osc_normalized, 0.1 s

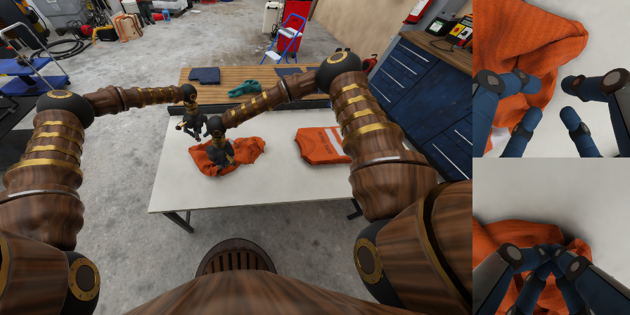R 567 32 119, 0 0 -100, 22 98 0, 0, tips 0 -10 179, 7 0 183, -1 10 181, -12 2 181. L 786 160 128, 1 1 -100, -1 100 1, 41, tips 0 30 179, 30 0 178, 0 -30 179, -30 0 179. Base. Head -5 55. Camera 111 -5 837, 57 -5 -82, -9 -100 0

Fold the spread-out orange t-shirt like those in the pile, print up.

[-0.007, -0.025, 0.001, 0.009, -0.008, 0.014, 1.00, 0.000, 0.000, 0.000, 0.000, 0.000, 0.000, 0.000, 0.000, 0.000, 0.000, 0.000, 0.000, -0.001, -0.028, -0.010, 0.000, 0.000, 0.000, 0.59, 0.000, 0.000, 0.000, 0.000, 0.000, 0.000, 0.000, 0.000, 0.000, 0.000, 0.000, 0.000, 0.000, 0.000, 0.000, 0.000, 0.000]
